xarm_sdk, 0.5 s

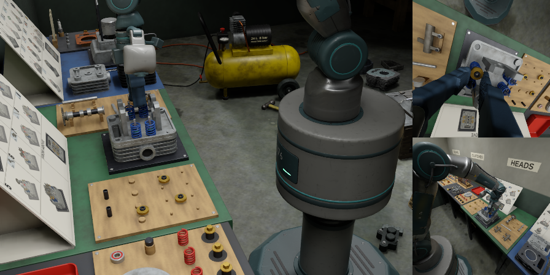R 551 -20 105, 0 19 -98, -7 98 19, 23. Base. Camera 668 1071 635, -22 -83 -51, -96 27 -4
arm.set_servo_cartesian([550.9, -20.1, 104.8, 169.3, 0.6, -175.8])
arm.set_gripper_position(213)
base.move(0.0, 0.0, 0.0)

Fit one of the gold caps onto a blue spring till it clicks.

arm.set_servo_cartesian([550.0, -19.4, 83.2, 169.3, 0.6, -175.8])
arm.set_gripper_position(123)
base.move(0.1, -0.1, 0.0)
